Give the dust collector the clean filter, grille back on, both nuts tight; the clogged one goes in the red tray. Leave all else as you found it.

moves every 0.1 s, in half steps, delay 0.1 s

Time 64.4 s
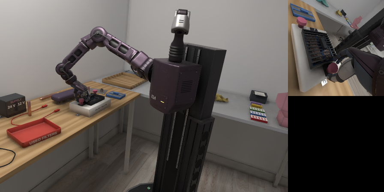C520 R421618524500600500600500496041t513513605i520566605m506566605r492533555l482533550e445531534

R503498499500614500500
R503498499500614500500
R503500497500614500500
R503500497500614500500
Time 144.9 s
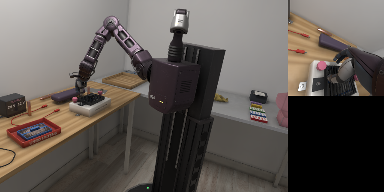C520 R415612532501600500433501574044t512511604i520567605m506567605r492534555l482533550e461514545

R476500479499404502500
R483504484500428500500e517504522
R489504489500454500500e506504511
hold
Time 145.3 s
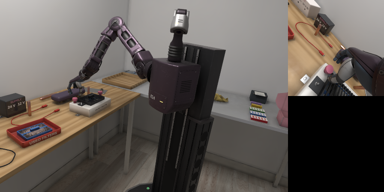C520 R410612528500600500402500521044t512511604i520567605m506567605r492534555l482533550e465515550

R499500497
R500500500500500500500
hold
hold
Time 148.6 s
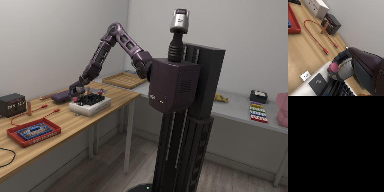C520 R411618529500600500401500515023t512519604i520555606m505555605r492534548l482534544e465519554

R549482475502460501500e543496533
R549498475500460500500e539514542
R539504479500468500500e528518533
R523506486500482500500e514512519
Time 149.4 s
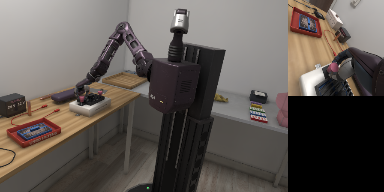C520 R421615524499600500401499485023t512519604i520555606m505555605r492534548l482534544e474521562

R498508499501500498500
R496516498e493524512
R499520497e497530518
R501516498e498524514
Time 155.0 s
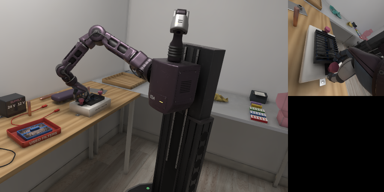C520 R421619524500600500572500569040t513513604i520565605m505566605r491533555l482533550e443526526

R503498499500384500500e515466489
R504496502500384500500e520478521
R500498500499386502500e522486541
R500498500499386502500e526490554
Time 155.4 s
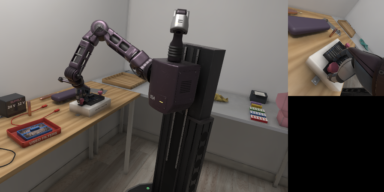C520 R421619524501600500497500600040t513513604i520565605m505566605r491533555l482533550e447521528

R500498500499384502500e530494560
R501498498499384502500
R501498498499384502500
R499498497501384503500
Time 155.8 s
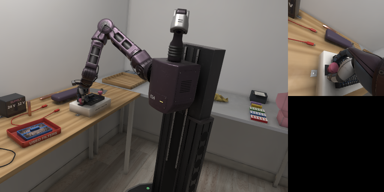C520 R421619524501600499431501572040t513513604i520565605m505566605r491533555l482533550e454518540

R501498498501384503500
R501498498500388500500t500505500i500495500m500496500e566508583
R501498498500406500500e564520582
R500500500499430502500i500495500m500496500e547522560
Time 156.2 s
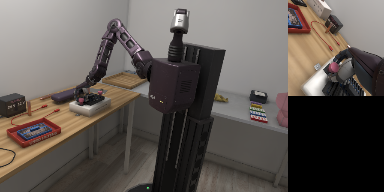C520 R421619524501600499400501503034t513516604i520562605m505563605r491533555l482533550e466519555

R500500500501460503500t500504500i500495500m500496500
Ri500495500m500496500
Rt499503500i500495500m500496501
Rt499503500i500501500m500496501
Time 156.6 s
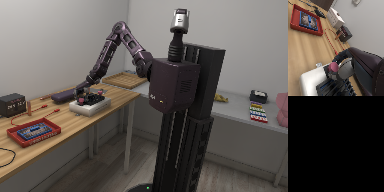C520 R421619524500600500401500485026t513519604i520557606m505558605r491533555l482533550e469521559

Rt500499500m500496500
R501498498500510500500t500502499i499497499m500499499e500508504
R499500497500532500500t501509498i499493499m500496498r500501499l500500499e496518509
R499500497500562500500t501511498i499492499r500500497l500500498
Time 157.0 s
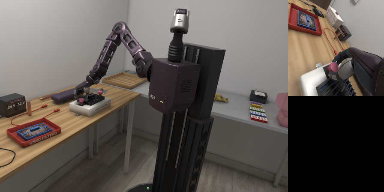C520 R421619524500600500400500500024t512519604i520556605m505556605r491534555l482533549e469522560

R501500498500590500500t502512498m500496499l501500498
R501500498501608498500t503514497i499494498m500495498r500500498l501500498e450552490
R501500498501614498500t503516496i499493498r500500498l501500498e436536466
R502500501501616498500t503517495i499492497m500493497r500500498e430500428
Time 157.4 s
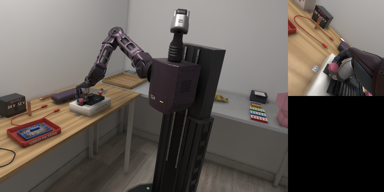C520 R421619524501600499421501562023t512520604i520556605m505556605r491534552l482533547e460530557

R501500498502616501500t503518495i499491498r500500498l500500498e431466392
R501500498502616501500m499494498r500500498l500500498e442450371
R499500497502618501500t503518495r500500498e456466389
R499500497500618500500e468490420
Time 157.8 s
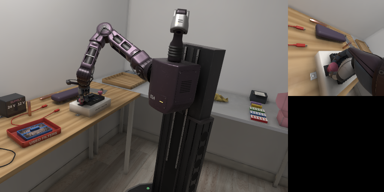C520 R421619524501600501493499600023t512520604i521556606m505556604r492533550l482533545e448523534

R498500499499616502500i498491497m500494498r500501498l500501499e476508453
R500500500499616502500e482516471
R500500500500616500500e485522490
R500500500500618500500e488526504
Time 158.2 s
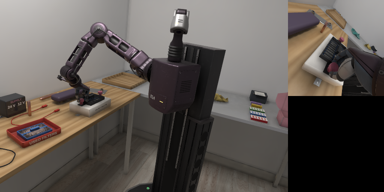C520 R421619524501600500576499564023t512521604i520556605m505556605r492534548l482534544e444525527

R500500500500616500500t504517495r500501499l500501499e491524511
R500500500499616502500
R500500500501616503500
R500500500500616500500
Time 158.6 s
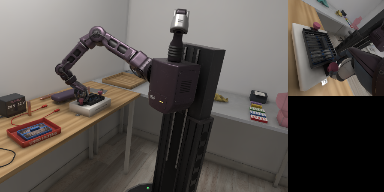C520 R421619524500600500600500496023t512521604i520556605m505556605r492535547l482535543e444530533

R500500500500614500500e525506555
R502500501499616502500
R502500501502616501500
R502500501500616500500
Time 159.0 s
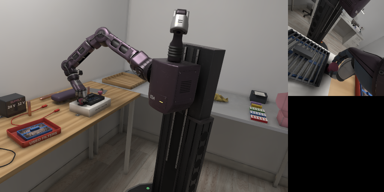C520 R421619524500600500556500417023t513521604i520557605m505556605r492535547l482535543e450529545

R503500499500614500500
R503500499500614500500
R501500498500614500500
R503500499502606501500t502509498i499494499m500496499r500501500
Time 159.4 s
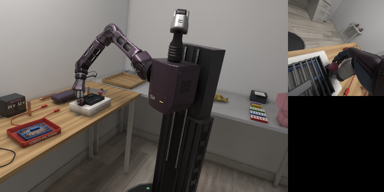C520 R421619524500600499487499401023t513521604i520556605m505556605r492535547l482535543e461523553

R503500499502582501500t500501500i500499500m500499500r500501500
R503500499500554500500t500498500i500502500m500502500r500499500
R503500499500526500500t501496500i500504500m500504500r500499500
R501500498502496501500t501493500i500509500m500508500r500499501l500500501
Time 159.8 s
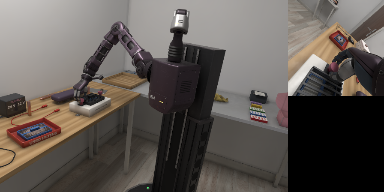C520 R421619524500600499446500416028t512519604i521559606m505559605r492535547l482535543e468521558

R499500497502466501500i499508500m500508500r500500502l501498502
R499498497500438500500t500496500i499505499r500499505l500499502
R499498497500410500500m500502500r500499504l500499505
R501500498500390500500i500499500l500499504
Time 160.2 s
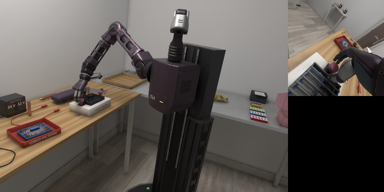C520 R421619524500600500484500401041t513513604i520566605m505566605r492534551l482534546e462522553

R503502499500386500500r500500502l500500503
R503500499500384500500e447538466
R503498499500384500500r500500502l501500501
R501498498500384500500r500500502l501499501
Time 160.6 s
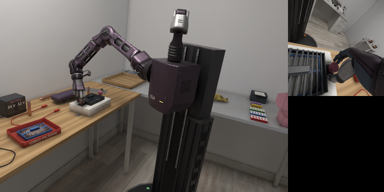C520 R421619524500600500570500429040t513513604i520565605m505566605r492533554l482533549e451529546

R501498498500386500500l500500501
R503498499500386500500l500500501e463502437
R503498499502384501500e468484420
R503500497502386501500
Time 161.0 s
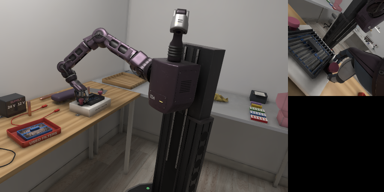C520 R421619524500600500600500494040t513513604i520565605m505566605r492534555l482533550e444530533

R503498497500386500500e491474438
R503498499500386500500
R502498501500384500500e508470471
R503498499500384500500e513472490
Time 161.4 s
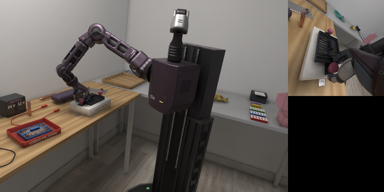C520 R421619524501600500564500577040t513513604i520565605m505566605r492534555l482533550e443524523

R502498501500386500500e516480519
R500498500500386500500e521484534
R500498500499384502500e524488547
R501498498499384502500e528490552
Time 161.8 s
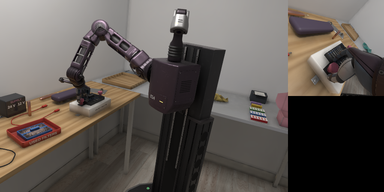C520 R421619524501600500486500599040t513513604i520565605m505566605r492534555l482533550e448520529

R501498498499384502500e533496567
R500498500499386502500
R499498497499384502500
R501498498501384503500
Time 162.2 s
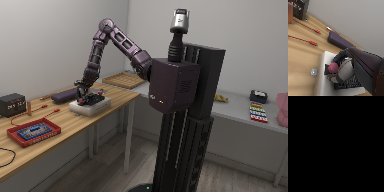C520 R421619524501600499424501564040t513513604i520565605m505566605r492534555l482533550e456518542

R501498498501386503500e561500574
R501500498500394500500t500505500i500495500m500495500e566516583
R500500500500416500500e556522570
R500500500499446502500i500495500m500495500
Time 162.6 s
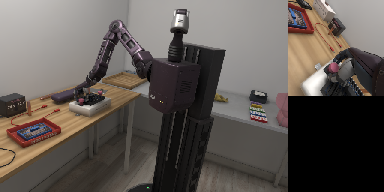C520 R421619524501600499400501492032t513516604i520561605m505562605r492534555l482533550e468520557

R499498497501474503500t500504500i500495500m500495500
Ri500495500m500495500
Rt500503500i500495500m500495500
Rt500501500i500499500m500495500
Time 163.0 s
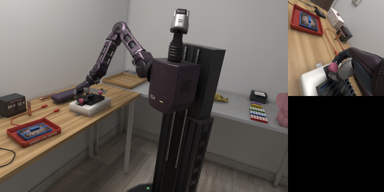C520 R421619524500600500401500485026t513519604i520557606m505557605r492534555l482533550e469521559

R500500500500504500500t500503499i500498499m500499499e502504505
R501500498500522500500t501510498i499495498m500497498r500500499l500500498e500514511
R501500498500546500500t501516497i499492498m500494498r500500497
R501498498500576500500m500494498l501500498
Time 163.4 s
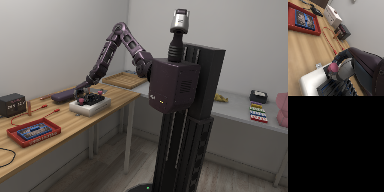C520 R421619524500600500400500507023t512520604i520556605m505556605r492534553l482533549e469523560

R501498498500600500500t502515496i499491498m500493498l501501498
R500500500501614498500t503516496r500500498e445552486
R502500501501616498500t504517495i498491497m500492497r500500498l500500498e433526451
R502500501501616498500r500500498l500500498e429484413
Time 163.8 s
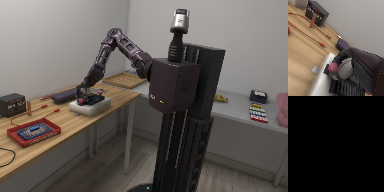C520 R421619524501600499436501577023t513520604i520555605m505555605r492534551l482534546e458531555

R503500499503616499500r500500498e435454383
R501500498502616501500e448452373
R501500498502616501500t501518495i499491498r500501498l500500498e464468393
R501500498499616502500e474498437
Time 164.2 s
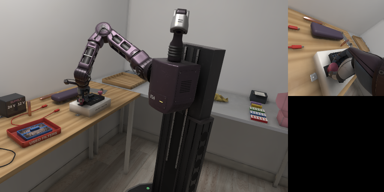C520 R421619524500600501514499599023t512520604i520555605m505555605r492534549l482534544e447523532

R501500498500616500500e479512461
R501500498498616499500e483520484
R501500498500616500500t504517495r499501499l500501499e486520492
R501500498499616502500e491522507
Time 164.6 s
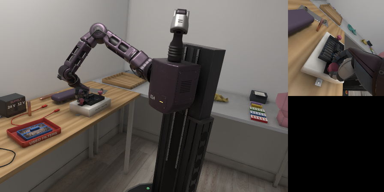C520 R421619524500600500577500564022t512521604i521555606m505556605r492535548l482534543e443526527

R501500498500614500500
R500500500500614500500
R500500500500616500500
R500500500499616502500
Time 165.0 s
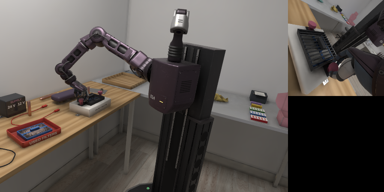C520 R421619524501600500597499476022t513521604i521556606m505556605r491535547l482535543e444531534

R500500500499616502500
R502500501499616502500t502516496i498489497r500501499
R503500499500614500500
R501500498500616500500
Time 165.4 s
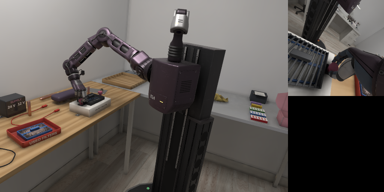C520 R421619524500600500557500418023t513521604i521556606m505556605r491536547l482535543e452529547

R501500498500616500500
R501500498500616500500
R501500498502614501500t502514497i498492498m500494498
R502500501502594501500t501505499i499497499m500498499
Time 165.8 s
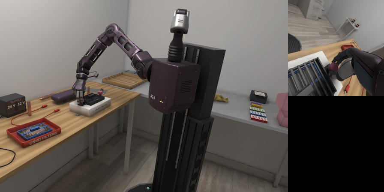C520 R421619524500600500477500403023t513520604i521555606m505556605r491536547l482535543e463523555

R502500501500570500500t500499500i500501500m500501500
R502500501500540500500t500497500i500503500m500503500
R501500498502512501500t501495500i500505500m500504500
R499500497502480501500t500492500i499510500m500508500r500500501l500498502
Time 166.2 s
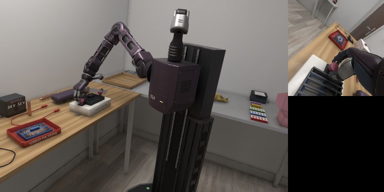C520 R421619524500600500446500416029t513518604i521559606m505560605r491536547l482535543e468521558

R499500497500454500500t500495500i499508499m500507500r500498505l500498505
R499500497500422500500i499504499m500504500r500499504l500499503
R501500498500398500500r500499506l501500502
R503500499500388500500l501500501e446534469
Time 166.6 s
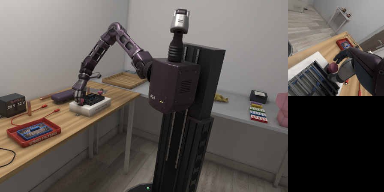C520 R421619524500600500505500400041t513513604i520566605m505566605r492534552l482533547e461524553

R503500499500386500500r500499504
R503500499500384500500r500500502l500500501
R501498498500386500500l500500501
R501498498500386500500l500500501e455520447
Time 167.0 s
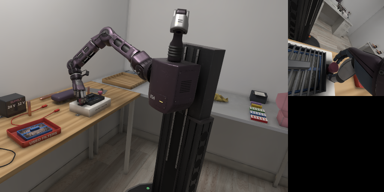C520 R421619524500600500577500436041t513513604i520566605m505566605r492534555l482533548e451531546

R503498499500386500500l500500501
R503498497500384500500l500500501e464490423
R503498497500384500500l501500502
R502498496500386500500
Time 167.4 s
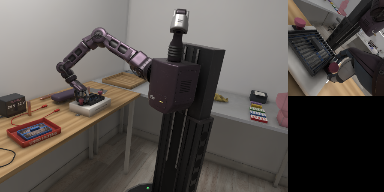C520 R421619524500600500600500504041t513513604i520566605m505566605r492534555l482533549e444530532

R501498498500386500500e495472448
R502498501500386500500
R502498501500384500500e510468476
R503498499499384502500e516470493
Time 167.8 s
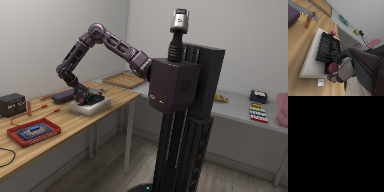C520 R421619524501600500564500577041t513513604i520566605m505566605r492534555l482533550e444524524

R502498501499384502500e519480523
R502498501500384500500e522488546
R500498500499384502500e525494555
R500498500501384503500
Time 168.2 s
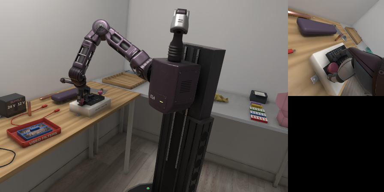C520 R421619524501600500486501599041t513513604i520566605m505566605r492534555l482533550e448520531

R501498498501384503500
R500498496499384502500
R499498497499386502500
R500498500500384500500e558500580
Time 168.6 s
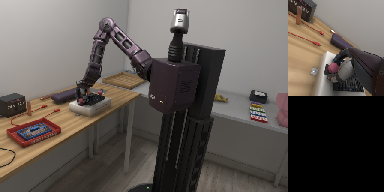C520 R421619524500600500417501556041t513513604i520566605m505566605r492534555l482533550e456517542

R500498500500388500500t500505500i500496500m500495500e571516596
R501500498499406502500e564524586
R501500498499428502500t500505500i500495500m500495500e547522560
R501498498502460501500t500504500i500496500m500495500
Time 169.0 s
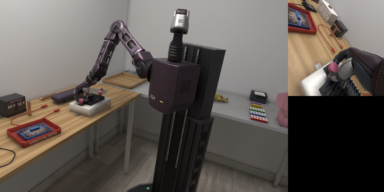C520 R421619524501600499400500491032t513517604i520562605m505561605r492534555l482533550e468520558

Rt500504500i500496500m500495500
Rt500504500i500496500m500495500
Rt500504500i500496500m500499500
Rt500499500i500496501m500501500
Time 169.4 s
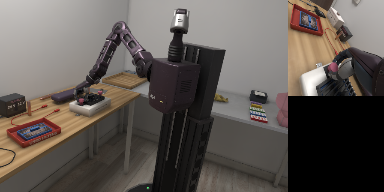C520 R421618524500600500401500485025t513520605i520558605m505557606r492534555l482533550e469520559

R501500498499510502500t501513496i499495499m500493497r500500499l500500499e501510507
R499500497499532502500t503530488i498487495m499484493r500500497l500500498e497522512
R499500497500560500500t504534486i498485494m499483493
R498500499501586498500t505535484i498485495m499483493l501500498
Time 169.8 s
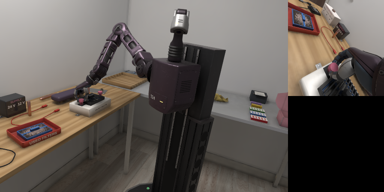C520 R421619524500600499400500507022t512521604i520556605m505556605r492534553l482533548e468524560

R500500500501606498500t506539480i498483493m500481491r500500498l501500498e453552494
R500500500500614500500t506540479i498482493r500500498e438540471
R500500500500616500500t505537481i498484494m499482491r500500498l500500498e430504433
R501500498503616499500t506533485i497487496m496483493r500500498l500500498e430468396
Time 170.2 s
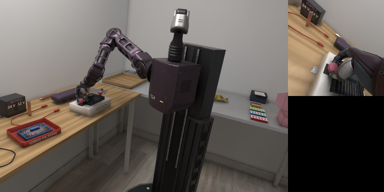C520 R421619524500600499434501575021t511521604i521555604m509556605r492534551l483533546e457530553

R501500498503614499500t506527489i497491497m495486494r500500498e442450373
R501500498502614501500t506521493i498494498m497490496r500500498l500501498e455464387
R500500500499614502500t504517495i499495498m499492497r500501498e468486418
R500500500499616502500t503515496i499495499m500493498e475508451
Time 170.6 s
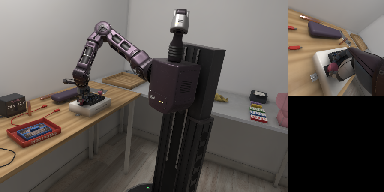C520 R421619524501600500509500600022t513521604i520556605m505556605r492534549l482534544e447523531

R500500500500614500500t502519494i499493498m500491497l500501499e479516468
R500500500500614500500t504527490i498489497m500488495r500501499e483522484
R500500500502614501500t504530488i498487496m499486494e486522492
R500500500502614501500t505533486i498485495m499484493e490522504
